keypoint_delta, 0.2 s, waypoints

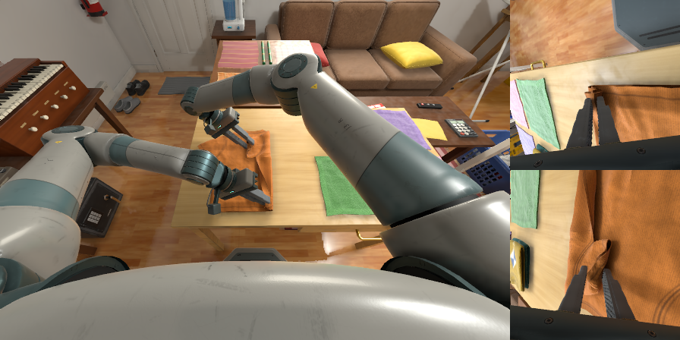R -29 543 477, 64 77 0, -77 64 0, 28. L 33 543 223, 63 78 0, -78 63 0, 9. Base. Head 0 57. Camera 1336, 0 84 54, 100 0 0

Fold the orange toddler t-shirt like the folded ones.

R507492500488514500483508500 L508492499473517501498506501 B500500500 E500499
